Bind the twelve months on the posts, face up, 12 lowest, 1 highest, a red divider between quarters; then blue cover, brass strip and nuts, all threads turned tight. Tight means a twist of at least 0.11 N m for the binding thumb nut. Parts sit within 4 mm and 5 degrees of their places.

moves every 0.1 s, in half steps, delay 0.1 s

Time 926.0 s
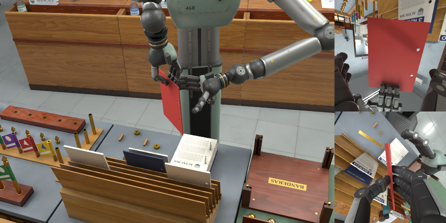C539 R491687519514599507588484544000t500494643i523509646m500509646r477509646e422598557 L503710525409512460540500409126t500592634i523409636m500409636r477409635e640679566

Rt500511495i500490495m500488495
hold
hold
hold
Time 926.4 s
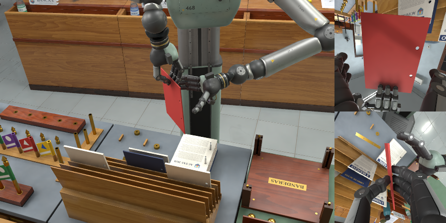C539 R492688520515599507589483542000t500494643i523509646m500509646r477509646e421600557 L503710524409512460540500409126t500592634i523409636m500409636r477409635e640679566

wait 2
R498498501 L499498503
L497500503
hold
R501498502
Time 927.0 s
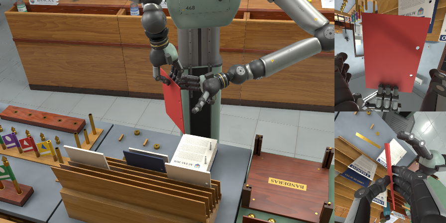C539 R492688520516599507589483542000t500493643i523509646m500509646r477509646e421600557 L503710524409512460540500409126t500592634i523409636m500409636r477409635e640679566

L501498502
L498498501
L490500496499500503500
L477502492497498503500
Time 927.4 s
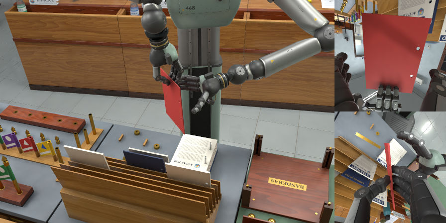C539 R492688519516599507589483542000t500493643i523509646m500509646r477509646e421600557 L503711524409512460540500409126t500592634i523409636m500409636r477409635e640679566

L466504486495496504500
Rt500510496m500487494 L462504483496496506500t500497502i500503502m500503502r500502501
L469504487498498505500t500494505i500507505m500507505r500505504
L480500493497498503500t500490507i500510507m500510507r500508507
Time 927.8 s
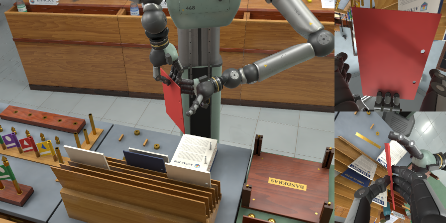C539 R492688519516599507589483542000t500493644i523509646m500508646r477509646e421600557 L495712521410507458542500409126t500591635i523411637m500410636r477410636e631684563

L491498499t500489507i500510507m500511507r500510507
Lt500493504i500505503m500505503r500505503
Lt500499500i500501500m500504503r500506503
L501498502t500495503i500504502m500502501r500503501
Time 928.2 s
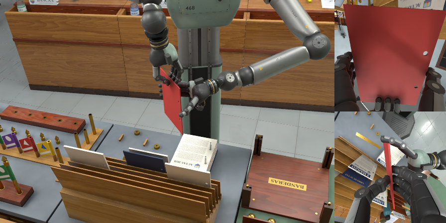C539 R492688520515599507589483542000t500493644i523508646m500508646r477509646e421600557 L493712520410506457543499410126t500584640i523418642m500419642r477418642e630686563

Lt500487506i500508504m500507503r500506503
Lt500479509i500512505m500510504r500509504
Lt500479508r500509504
Lt500479508i500512505m500510504r500510504
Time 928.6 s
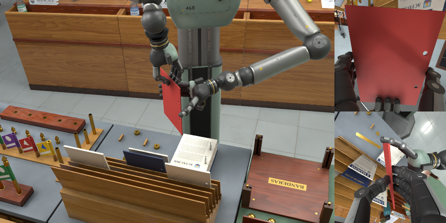C539 R492688519515599507589483542000t500493644i523508646m500508646r477509646e421600557 L493712520410506457543499410126t500583640i523419643m500420643r477420643e630685563

R502500504t500506498i500494498m500492497r500495498 L502500504
R502502504t500501500i500499500m500499500r500499500 L502502504
Rt500499500i500501500m500501500r500501500 L501504502
R501494502 L501502502
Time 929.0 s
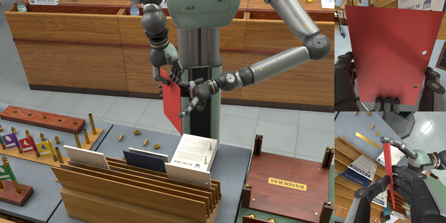C539 R492688520515599507589483542000t500492644i523510646m500509647r477510646e421600557 L494713520410506457543499410126t500582641i523419643m500420643r477420643e630686563

R501480502t500499499i500501499m500501499r500501499 L503504503505498496500
R498458501t500499499 L506516504513494490500
R492458497496496502500t500496500i500504500m500504500r500504500 L510528504521490482500
R486490487493486505500t500490500i500508500m500508500r500508500 L518542506529486472500e503478486
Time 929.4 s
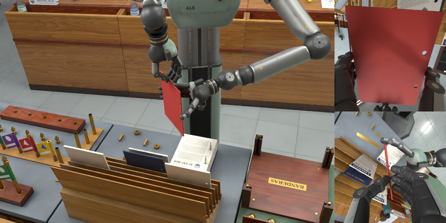C539 R491682519515599506588483544003t500490644i523511646m500511646r477511646e421597559 L495716520412516455547504412126t500582641i523419643m500419643r477420643e631685563

R479532470489476511500t500490501i500508501m500508500r500508501 L519554505538482466500e497472477
R468568451483466516500t500492501m500506500 L520560502540480466500e487470471
R460590441480460519500 L520558500541480463500e474470465
R456598438478456520500 L519560503541480463500e462472462
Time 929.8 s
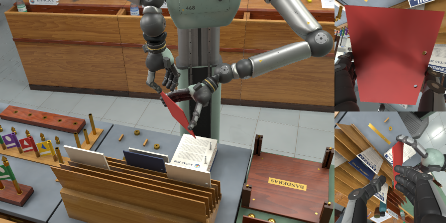C539 R485692511506600500579496561019t500481645i523518646m500518646r477518646e424598556 L499728521425546452559514421126t500582641i523419643m500419643r477420643e630681559

R455598441476456519500 L519558503541480463500
R455600441476456519500t500499500e506558467 L519560505541478463500
R459596444476456519500e494580470 L520558502541478463500
R462590447477458518500e483592477 L520560502543480462500
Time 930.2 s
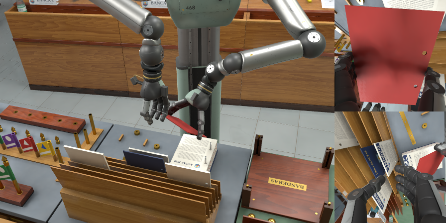C539 R475714497494598484554517582021t500480645i523518646m500519646r477519646e427607549 L503742521448575460575517436126t500582641i523419643m500419643r477420643e620676551

R468584455480466515500e488582481 L520562502543480462500
R481570476487478510500 L520560502543478462500
R493560494493488505500 L520560502543478462500
R502552506496496502500e499546492 L519558505542480465500e393486485
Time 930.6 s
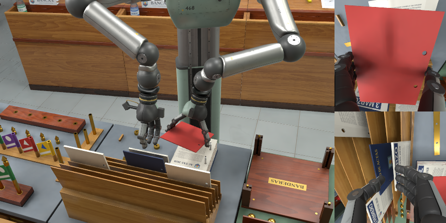C539 R468731489489595471533531589022t500480645i523518646m500519646r477519646e425622545 L508755520476595480588512454126t500582641i523419643m500419643r477420643e600675544

R506544508e496548495 L518552506535484470500e399476487
R503528507 L514536503525488476500e423472492
R503510503 L510520502515492485500t500481507m500511504r500511504e448476496
Le472482497
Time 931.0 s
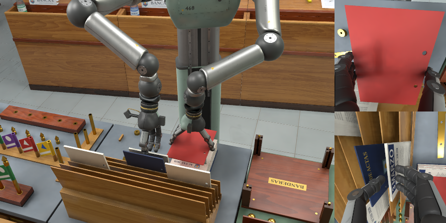C539 R468740490489595470532532589022t500480645i523518646m500519646r477519646e424630544 L512766521498600502594503466126t500582641i523419643m500420643r477420643e578669542

hold
L503498503
hold
hold
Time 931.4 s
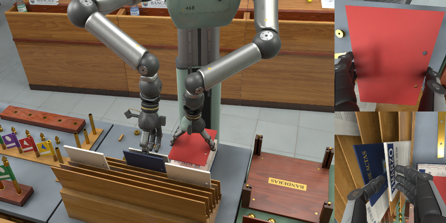C539 R469740490489595470532532589022t500480645i523518646m500519646r477519646e424630544 L512766521498600503594503467126t500582641i523420643m500420643r477420643e578668541

hold
L501500502
R502502504 L503502501502500499500
R502506504 L503504503504502500500
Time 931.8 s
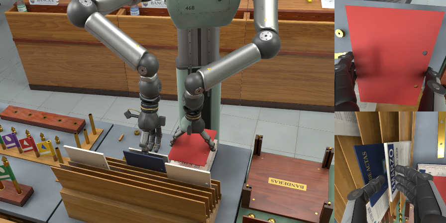C539 R469740490489595470532532589022t500480645i523518646m500519646r477519646e424630544 L512766521499600503594502467126t500582641i523420643m500420643r477420643e577668541

R501508502 L502508504
R501508502 L501510502502500499500
R502508504502500499500 L501510502
R502508504 L503508503
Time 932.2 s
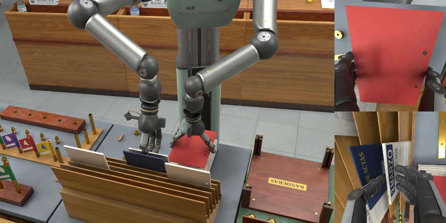C539 R468742490489595470532532589022t500480645i523518646m500519646r477519646e424631544 L512768521499600506594503466126t500582641i523420643m500420643r477420643e576669542

R502508504 L503508503
R502508504 L503508501
R501506502 L501508502
L501506502
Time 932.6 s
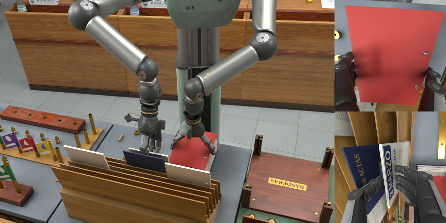C539 R468744490489595471532531589022t500480645i523518646m500519646r477519646e425633544 L512771521499600505594503466126t500582641i523420643m500420643r477420643e575670542

hold
L502500504
R503498503
hold
hold
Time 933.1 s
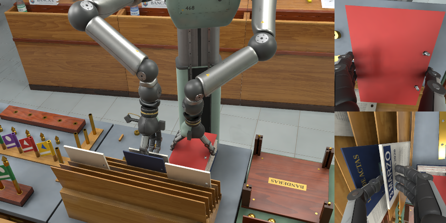C539 R468745490490595471532531589022t500480645i523518646m500519646r477519646e425633544 L512772521499600505594503466126t500582641i523420643m500420643r477420643e575671543

hold
L503496503
R503496503
hold
hold
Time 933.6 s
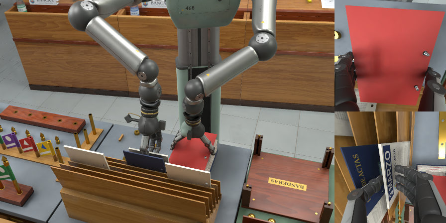C539 R469744490490595471533531589022t500480645i523518646m500519646r477519646e425633544 L512772521499600505594503466126t500582641i523420643m500420643r477420643e575671543

hold
Rt500503500i500497500m500497500r500497500 L503506501
Rt500505500i500495500m500496500r500495500 L503516501
Rm500496500 L503522503
Rt500505500i500495500m500496500r500495500 L502522504t500486506i500508503m500507503r500507503
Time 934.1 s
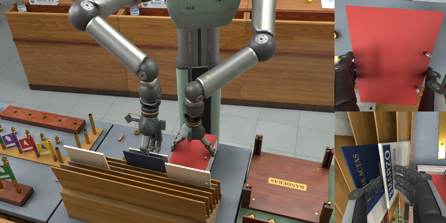C539 R469744490490595471532531589017t500482645i523516647m500516646r477516647e425633544 L512774521499600506594503466126t500582641i523420643m500420643r477420643e574672543

Rt500505500i500495500m500496500r500495500 L501516502t500496502i500503501m500502501r500502501
Rt500505500i500495500m500496500r500495500 L501510502t500501500i500499500m500499500r500499500
Rt500505500i500495500m500495500r500495500 Lt500501500i500499500
Rt500499500i500500499m500495500r500499500 L503500503t500500499i500499499m500499499r500499499
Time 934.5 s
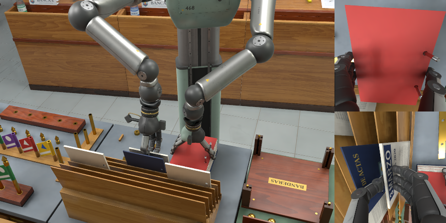C539 R469744490490595471533531589009t500486645i523511647m500512646r477511647e425633544 L512778521499600505594503466126t500585640i523418643m500419642r477419642e573674544

Ri500500499m500495500r500500499 Lt500500499
Rt500506498i500497499m500499499r500497499 L503492503499502503500t500502498i500497498m500497498r500497498
Rt500514494i500493498m500497498r500493497 L500472504491506508500t500507495i500491494m500493495r500492495
R502496504t500520491i500490497m500493497r500490497 L500448504483510516500t500508494i500491493m500492494r500492494
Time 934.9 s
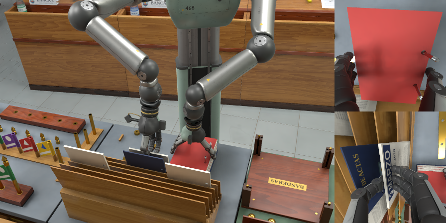C539 R469744490490595471532531589007t500486645i523510646m500510647r477510646e425633544 L512777521498600504594504465126t500585638i523417641m500417641r477417641e574674544

R502488506t500519491i500490496m500492496r500490496 L499418507473514524500t500506496i500494495
R503474507503500501500m500491496 L497394508464518533500m500496497r500497497e619482495
R507442517504500500500i500489496 L496384510461522536500r500498499
R511410526506500498500m500492497 L496384510461522536500
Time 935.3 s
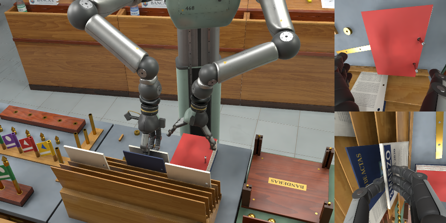C539 R469739492490596473532528590004t500489645i523510646m500510646r477510646e424630545 L510755522474595481586513450126t500592634i523409636m500410636r477410636e601669542

R512386532506500498500r500490496 L492384512459522537500
R510376535508500499500e492432521 L492384512459522537500
R511374537510502498500e497426523 L493386509461522536500
R513376536510504498500e507414525 L492388508462524538500
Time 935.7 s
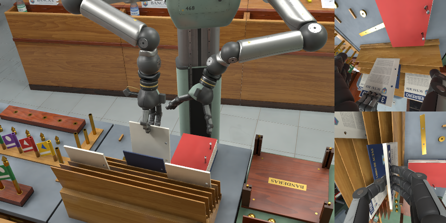C539 R471717497492597478533524591002t500490644i523509647m500510646r477509646e421620549 L508733523450579464574517435126t500592634i523409636m500409636r477409636e617666545

R519384540511510495500t500514494i500489495r500489496e516408528 L492398508460524539500
R525400544515520494500e519422524 L492412508460522539500
R531430543517534488500e522444517 L492444506458522540500
R539460540520544485500e519468505 L490474502458522540500
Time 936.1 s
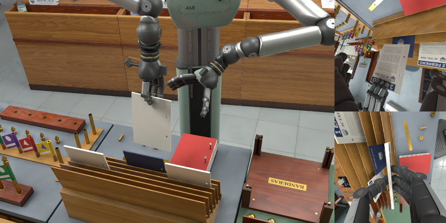C539 R476694506495599487544514589001t500491644i523509647m500510646r477510647e422602555 L506712524426550456557514419126t500592634i523409636m500409636r477409636e636667556

R541478539519550483500e510490498 L491494499459520537500
R540484537519552483500e500506496 L492502501462518534500
R538486538519552483500e492514497 L494504502473514524500
R536486539517550484500e488516498 L497504503483508516500
